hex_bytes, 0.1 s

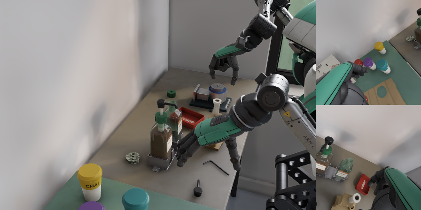R 217 527 1074, 0 100 -1, -79 0 61, 38, tips 15 9 124, 15 81 125, 6 44 74, -10 40 66, -21 39 60. L 114 501 612, 0 100 0, 96 0 -29, 96, tips 15 12 123, 21 -106 124, 4 -106 125, -13 -107 122, -28 -104 102. Base. Camera 818, 0 51 86, 100 0 0

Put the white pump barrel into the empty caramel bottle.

7D584C8B08077FF87D99B7FF8367FF800800800800800800800800800800800800800800800800800800000800800800800800800800800800800800800800800800800800800
